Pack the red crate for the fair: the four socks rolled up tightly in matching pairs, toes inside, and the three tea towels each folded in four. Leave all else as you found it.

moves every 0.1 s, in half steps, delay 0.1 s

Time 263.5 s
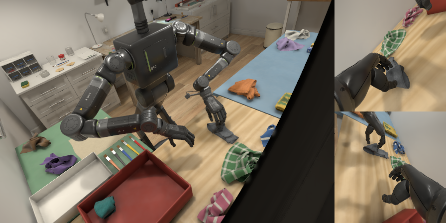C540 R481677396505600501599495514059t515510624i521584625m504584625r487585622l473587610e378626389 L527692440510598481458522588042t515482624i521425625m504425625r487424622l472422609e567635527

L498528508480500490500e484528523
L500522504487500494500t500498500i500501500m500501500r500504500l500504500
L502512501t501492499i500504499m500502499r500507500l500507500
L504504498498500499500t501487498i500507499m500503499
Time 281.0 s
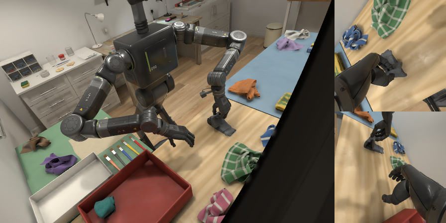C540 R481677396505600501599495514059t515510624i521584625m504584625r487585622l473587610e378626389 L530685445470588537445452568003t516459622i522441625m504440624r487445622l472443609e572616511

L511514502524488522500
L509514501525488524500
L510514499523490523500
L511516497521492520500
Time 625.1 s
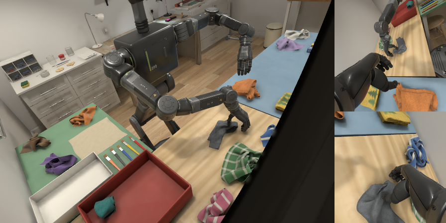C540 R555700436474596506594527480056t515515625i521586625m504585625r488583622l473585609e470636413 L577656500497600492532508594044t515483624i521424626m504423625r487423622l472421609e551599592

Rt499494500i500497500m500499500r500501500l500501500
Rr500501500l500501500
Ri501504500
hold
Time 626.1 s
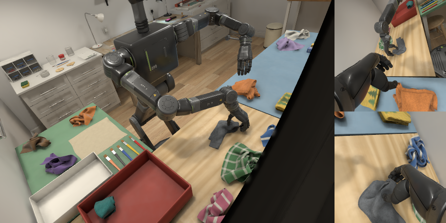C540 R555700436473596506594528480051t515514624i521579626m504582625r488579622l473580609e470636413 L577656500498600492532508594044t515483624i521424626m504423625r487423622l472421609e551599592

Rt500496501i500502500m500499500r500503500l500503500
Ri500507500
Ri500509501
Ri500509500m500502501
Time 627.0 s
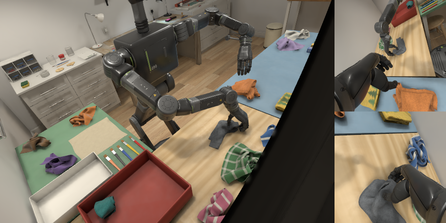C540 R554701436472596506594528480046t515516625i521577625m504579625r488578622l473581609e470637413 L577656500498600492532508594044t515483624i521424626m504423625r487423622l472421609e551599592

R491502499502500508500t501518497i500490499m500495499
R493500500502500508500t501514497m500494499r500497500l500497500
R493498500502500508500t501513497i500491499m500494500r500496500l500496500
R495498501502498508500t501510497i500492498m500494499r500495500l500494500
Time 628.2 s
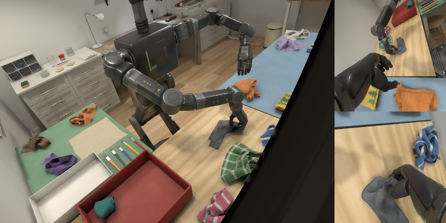C540 R551701437453588510586548482005t516542621i521561624m504564624r488562622l472564609e477632419 L577656500498600492532508594044t515483624i521424626m504423625r487423622l472421609e551599592

R496498500503500518500i499493498
R497496501503500514500t500509497i499492498r500499500l500499500
R496494500m500498500r500499500
Rl500499500
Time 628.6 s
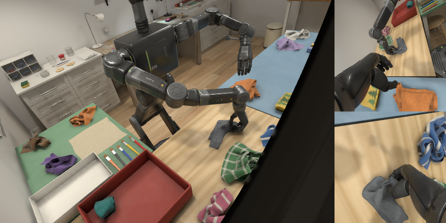C540 R550701437443581512580558483005t517542621i521561624m504562624r488560622l472562609e482630426 L577656500497600492532508594044t515483624i521424626m504423625r487423622l472421609e551599592

R496496500498500499500t501510496i500491497m500497499r500498500l500498500
hold
Rm500497499
hold
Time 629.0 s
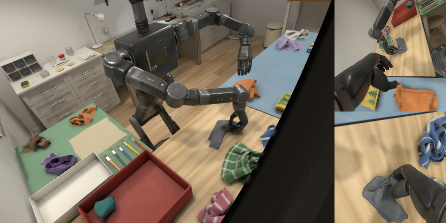C540 R550700437443581512579558483004t516542621i521560625m504561624r488558622l472560609e482630425 L577656500498600492532508594044t515483624i521424626m504423625r487423622l472421609e551599592

hold
Rt500511496
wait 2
R496492500499498497500m500497499r500499500
R495484501499496495500l500499500
R491476504499494490500e483496462
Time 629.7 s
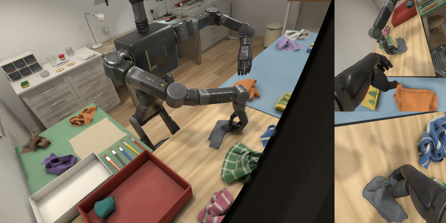C540 R550700437443582511580558483004t516542622i521560625m504561624r488557622l472559609e481630425 L577656500497600492532508594044t515483624i521424626m504423625r487423622l472421609e551599592

R488470504498494487500e476488451
R484468504499492483500e471488443
R483466506498488476500
R481468508499486474500i500490497
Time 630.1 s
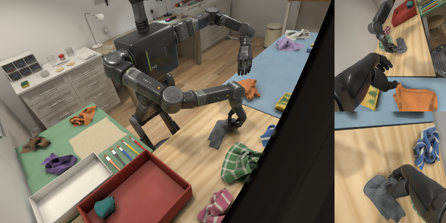C540 R548694438451587507586549486004t517542622i521560625m504561624r488557622l472558609e476628414 L577656500497600492532508594044t515483624i521424626m504423625r487423622l472421609e551599592

R481468505499484474500
R482470503499484474500
R482474503498486476500t500511496i499490497m500497499
R485480502500490481500
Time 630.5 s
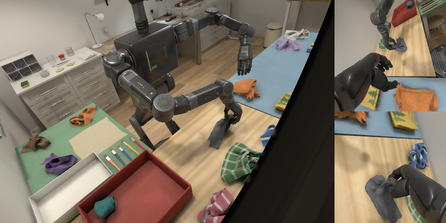C540 R546688439469595502595531496003t517542622i522560625m504560624r488557622l472558609e467629403 L577656500497600492532508594044t515483624i521424626m504423625r487423622l472421609e551599592

R487486502501492487500
R493492500500496493500t500511495m500496499r500499500l500499500
Rt500512495
hold
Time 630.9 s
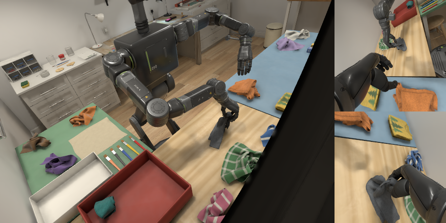C540 R544685439479598499598521502003t517542622i521561625m504560624r488556622l472558609e462629399 L577656500497600492532508594044t515483624i521424626m504423625r487423622l472421609e551599592

Ri499489497
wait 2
Ri500488496m501496499r500499500l500499500
Rt501513495
R497490501501494498500
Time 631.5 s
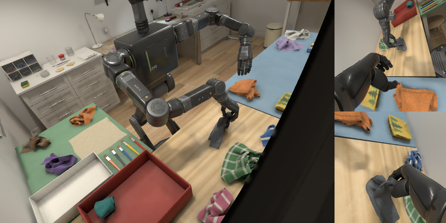C540 R544686439479598499598521501002t516542622i521560626m504559625r488555622l472557609e462629399 L577656500497600492532508594044t515483624i521424626m504423625r487423622l472421609e551599592

R496478502501488494500
R493466503501480491500m500496498r500499500
R492458505502476489500
R492450505503472488500
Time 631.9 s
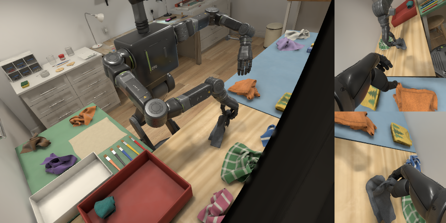C540 R543681440484599498598516512002t517542622i521560626m504559625r488554622l472557609e460628397 L577656500497600492532508594044t515483624i521424626m504423625r487423622l472421609e551599592

R492446505504470486500
R492444505503468488500e488474481
R495444504503468490500e493470484
R495444504504468493500
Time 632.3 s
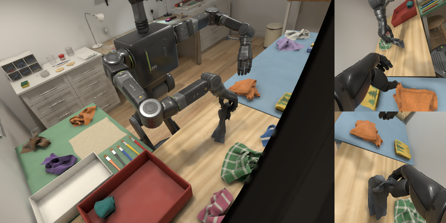C540 R543670441494600497594507534002t518542622i521560626m504559624r488554622l472557609e457624392 L577656500497600492532508594044t515483624i521424626m504423625r487423622l472421609e551599592

R495446504504468493500
R496450502503472495500
R497454501503474495500
R497464501502480497500
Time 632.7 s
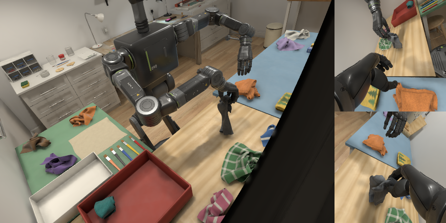C540 R542659442499600499584502554002t518543622i521560626m504559624r488554622l472557609e456619390 L577656500497600492532508594044t515483624i521424626m504423625r487423622l472421609e551599592

R496474500503486499500
R497484501503492499500
hold
hold
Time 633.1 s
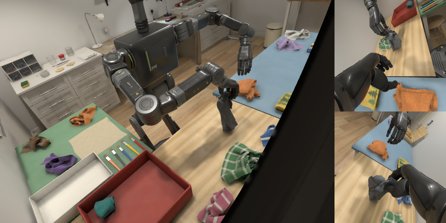C540 R542654442500600500579500561002t518543622i521560626m504559624r488554622l472557609e456617390 L577656500497600492532508594044t515483624i521424626m504423625r487423622l472421609e551599592

hold
hold
hold
hold
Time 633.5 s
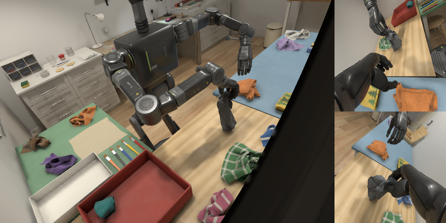C540 R542654442500600500579500561002t518543622i521560626m504559624r488554622l472557609e456617390 L577656500497600492532508594044t515483624i521424626m504423625r487423622l472421609e551599592

hold
R490506494497496501500
R482514487497494501500
R477522479498492503500
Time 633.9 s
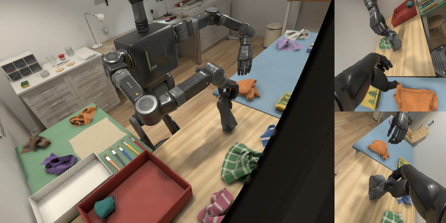C540 R541655441500600499578501563002t518543622i521560626m504559624r488554622l472557609e456617389 L577656500497600492532508594044t515483624i521424626m504423625r487423622l472421609e551599592

R472526476497492505500
R466532470497490505500
R465534469495488504500
R466534468495488504500
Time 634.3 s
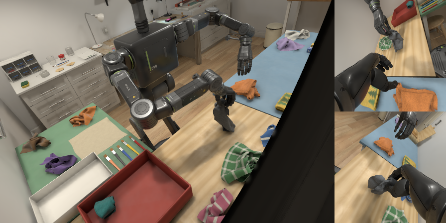C540 R536662436497600497574504568002t518543622i521560626m504558624r488554622l472557609e451619387 L577656500497600492532508594044t515483624i521424626m504423625r487423622l472421609e551599592

R465534469495490504500
R464536467494490506500
R465534469494490506500
R465536469497492505500e474504489
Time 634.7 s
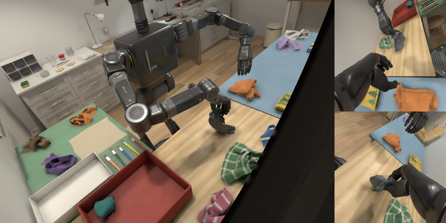C540 R528669429494600492568510573002t518543622i521560626m504558624r488554622l472557609e445622385 L577656500497600492532508594044t515483624i521424626m504423625r487423622l472421609e551599592

R465536469497492505500
R464534467495492504500
R463532468495492504500
R463530468495492504500
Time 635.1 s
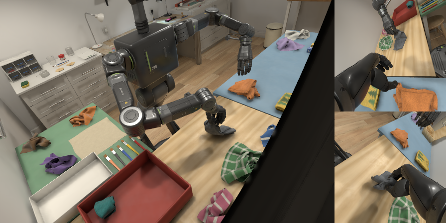C540 R521677422491599489563514576002t518542622i521560626m504558624r488554622l472557609e439623383 L577656500498600492532508594044t515483624i521424626m504423625r487423622l472421609e551600592

R464530467495492504500
R462528466491494507500
R461526465489496507500
R461524465489496507500
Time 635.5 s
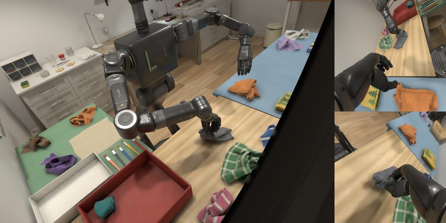C540 R513684415488598484558521578002t518542622i521560626m504558624r488554622l472557609e434625382 L577656500498600492532508594044t515483624i521424626m504423625r487423622l472421609e551600592

R461524465490496508500
R460522466490496508500
R460522466489496507500
R461520467489496507500
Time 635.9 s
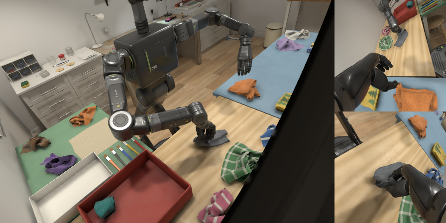C540 R505689407483595476555530578002t518542622i521560626m504558624r488554622l472557609e429625381 L577656500497600492532508594044t515483624i521424626m504423625r487423622l472421609e551600592

R465516469491498507500e483490494
R473510475492498505500
R481506481
R489504491
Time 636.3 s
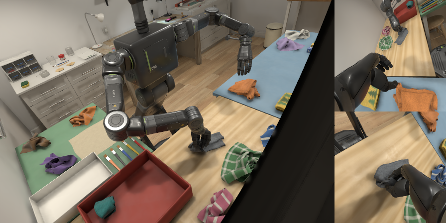C540 R498692401480593469552537577002t518542622i521560626m504558624r488554622l472557609e424623380 L577656500497600492532508594044t515483624i521424626m504423625r487423622l472421609e551599592

R495500497499500502500
hold
hold
hold
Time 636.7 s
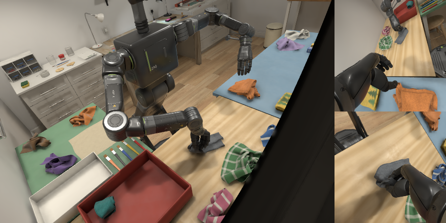C540 R498692401479593469552538577002t518542622i521560626m504558624r488554622l472557609e424623380 L577656500497600492532508594044t515483624i521424626m504423625r487423622l472421609e551599592

hold
L487500483500498500500t500503500i500497500m500497500r500497500l500497500
L476502467500494500500t500502500m500498500
L464504448500492500500t500505500i500494500m500495500r500494500l500494500
L456508434500488500500t500502500i500498500m500498500r500498500l500498500
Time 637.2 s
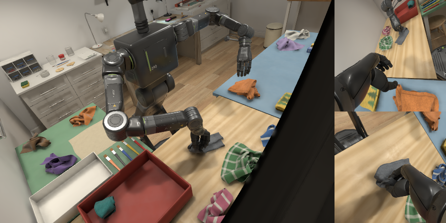C540 R498692401479593469552538577002t518542622i521560626m504558624r488554622l472557609e424623380 L575656497497600492530508595048t515485624i521422626m504421625r487421622l472419609e552599591

L449512425500486500500t500506500i500494500m500494500r500494500l501497500
R498500499 L445516420500486500500t500502500i500499500m500498500r500499500l500499500
L445518420501486498500t500507500i500493500m500493500r500493500l500493500
Re500500500 L447520421501486498500t500502500i500498500m500498500r500498500l500497500e547484430
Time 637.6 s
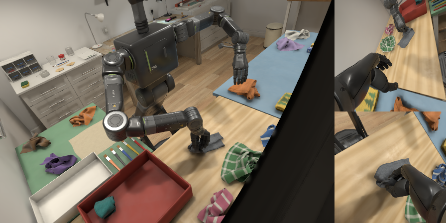C540 R497692401479593469552538577002t518542622i521560626m504558624r488554622l472557609e424623380 L565659482498600493521508597057t515489625i521417626m504417625r487416622l473415609e560597583

L449524422498486499500t500507500i500493500m500493500r500493500l500494499e547482418
L449524422498486499500t500503500i500498500m500498500r500498500l500499500e546488411
Re502502501 L446528423500486500500t500508500i500493500m500493500r500493500l500494498e542504404
L449530425500484500500t500503500i500498500m500498500r500498500l500498499
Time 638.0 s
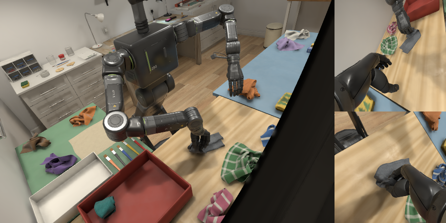C540 R498693401479593469552538577002t518542622i521560626m504558624r488554622l472557609e424623379 L554665465499600493511507599068t515495625i521411626m504411625r487411622l472409608e570594566

L451530426500484500500t500507500i500493500m500493500r500493500l500494497
L453532427500484500500t500503500i500497500m500497500r500497500l500497499
L451532426498484499500t500508500i500492500m500492500r500492500l500494497
L451534426498486499500t500503500i500497500m500497500r500497500l500497499
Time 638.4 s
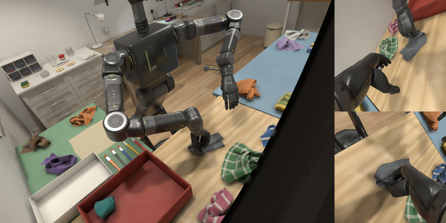C540 R498693401479593469552538577002t518542622i521560626m504558624r488554622l472557609e424623380 L544671449500600494501506600081t515501625i521405626m504405626r487405622l472404606e576600544

L452536424503484499500t500507499i500493499m500492500r500492500l500495497e494542389
L449536422504484500500t501504499i500496499m500496499r500496500
L458530435503486499500t501507498i500493498m500493499r500493500l500496498
L467526450503490499500i500496499m500495500
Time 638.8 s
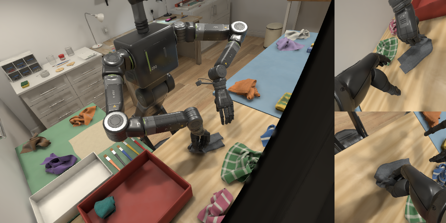C540 R498693400479593469552538577002t518542622i521560626m504558624r488554622l472557609e424623380 L533679433500600495489505599095t515508624i521398625m504398626r487397622l473400605e575609521

L474522458503492499500t500503499
L471524459503490499500
L470538456503488499500e470532438
L471552455503486499500e464538439
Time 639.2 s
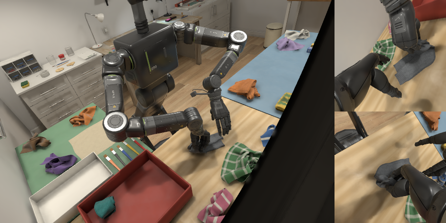C540 R497693400479593469552538577002t518542622i521560626m504558624r488554622l472557609e424623380 L527685422500600498482502598096t515512623i521394624m504393625r487393622l472396603e570616507

L480560467502488501500e467542457
L489560487502492501500e475540480
L498554499e483534494
L501542503e488526497
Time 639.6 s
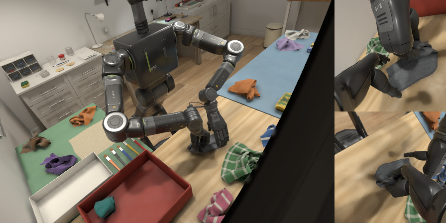C540 R497693400479593469552537577002t518542622i521560626m504558624r488554622l472557609e424623380 L523698415500600501474499597096t515512623i521394624m504393625r487393622l472396602e564624498

L500522504
hold
Lm501501500
hold
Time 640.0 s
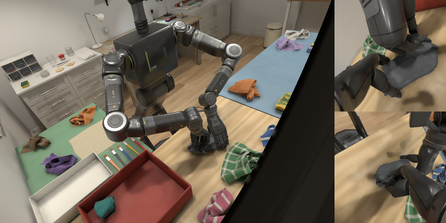C540 R497693401479593469552538577002t518542622i521560626m504558624r488554622l472557609e424623380 L523703415500600500474500596096t515512623i521394624m503393625r487393622l472396602e562627498

L499502502
hold
Lm501501501
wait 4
Lm501501501
hold
hold
hold
Lm501501501
hold
hold
hold
Lm502501500
hold
hold
hold
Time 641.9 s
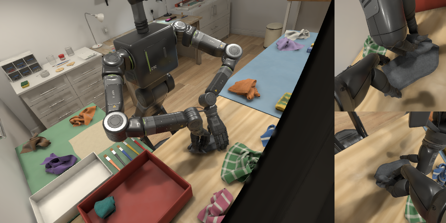C540 R497693400479593469552538577002t518542622i521560626m504558624r488554622l472557609e424623380 L523703415501600499473501596096t515512623i521394624m504394625r487393622l472396602e562628498

L498502503
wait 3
Lt500496501i500504501m501505500r500502500l500502501
Lm501506500r500504500
Lm501504501r500501500l500501500
Lt500496501i500503500m500506501r500504500l500501501
Lt500492502i500503501m499503501r500507500l500503501
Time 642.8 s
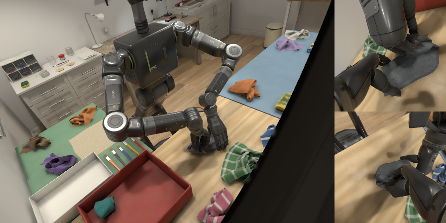C540 R497693400479593469552537577002t518542622i521560626m504558624r488554622l472557609e424623380 L523703415501600499473501596096t515509624i521398625m505395625r487396622l473400605e562628498

L499502506502500501500t500486503i499506502m500505501
L499500506500500500500t500481502i499509502m500507501l500502501
Lt500482501
hold
